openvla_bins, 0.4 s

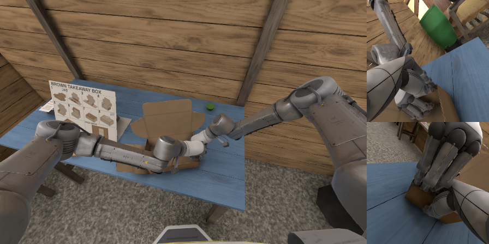R 75 164 820, 1 64 77, -99 13 -10, 6, tips 18 48 133, 24 70 135, 6 71 135, -12 70 132. L 77 169 736, 17 46 87, -95 31 2, 0, tips 17 -42 135, 25 -52 135, 7 -53 133, -11 -52 131. Base. Camera 765, 0 -65 -76

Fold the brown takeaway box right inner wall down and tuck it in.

128 128 128 128 128 128 0 128 129 127 128 127 128 128 127 128 128 128 128 127 126 124 128 128 128 0 128 128 128 128 128 128 128 128 128 128 128 128 128 128 128
